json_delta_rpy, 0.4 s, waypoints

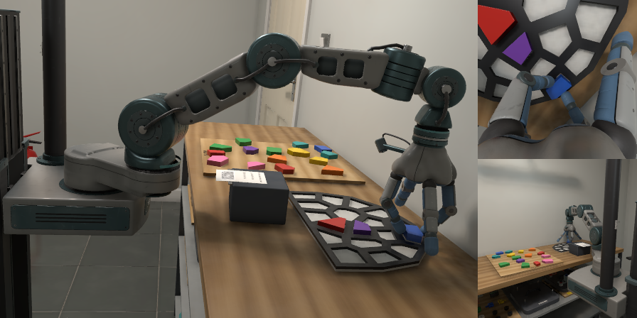R 665 -279 35, 0 0 -100, 97 -26 0, 25, tips 0 -21 157, 117 0 144, 0 24 157, -118 0 143. Base. Camera 187 -1038 359, 17 95 -26, 98 -15 9

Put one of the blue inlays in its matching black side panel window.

{"arm": {"position": {"x": 0.1, "y": -0.1, "z": -5.1}, "grip": 0.07, "thumb": {"thumb_x": 0.0, "thumb_y": 2.3, "thumb_z": -0.9}, "index": {"index_x": -0.2, "index_y": 0.0, "index_z": -0.9}, "middle": {"middle_x": 0.0, "middle_y": -4.1, "middle_z": -1.1}, "ring": {"ring_x": -0.5, "ring_y": 0.0, "ring_z": -0.1}}, "base": {"forward": 0.1, "left": 0.0, "turn_left": 0.0}}
